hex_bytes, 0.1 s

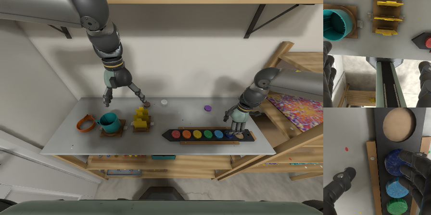R 381 522 338, -1 100 -1, 0 -1 -100, 68, tips 0 -43 145, 23 41 147, 0 43 147, -23 42 146. L -150 312 329, 0 100 0, 100 0 0, 126, tips 0 76 145, 23 -74 147, 0 -74 147, -23 -74 147. Base. Camera 567, 0 74 68, 100 0 0

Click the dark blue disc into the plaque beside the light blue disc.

7FC7FE836800800800762800800800800800800800800800800800800800800800800800800000800800800800800800800800800800800800800800800
